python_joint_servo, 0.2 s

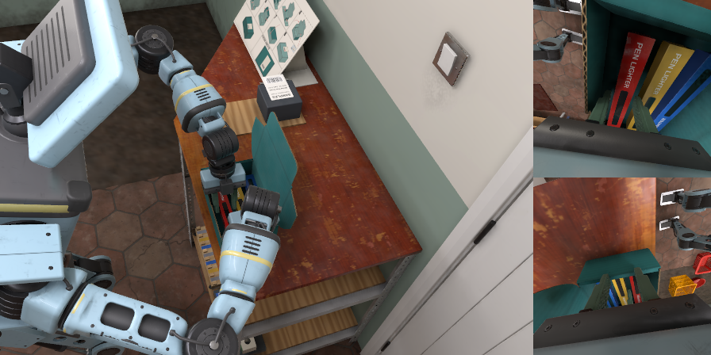R joints 93 35 -71 99 81 -85 -31, 510 -117 92, -1 26 -96, -100 -1 1, 43. L joints 113 19 -107 93 91 -58 -18, 486 9 37, 0 -25 -97, 100 -1 0, 38. Torso joints 422. Base. Camera 286 -687 1120, 25 56 -79, 94 -32 8
right.servo_j([1.629, 0.613, -1.240, 1.724, 1.421, -1.489, -0.535])
right.gripper.move(0.043)
left.servo_j([1.970, 0.337, -1.872, 1.632, 1.595, -1.019, -0.306])
left.gripper.move(0.038)
torso.move(0.422)
base.move(0.000, 0.000, 0.000)

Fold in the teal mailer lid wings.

right.servo_j([1.633, 0.657, -1.193, 1.735, 1.466, -1.479, -0.493])
right.gripper.move(0.042)
left.servo_j([2.033, 0.409, -1.851, 1.698, 1.645, -1.043, -0.299])
torso.move(0.423)
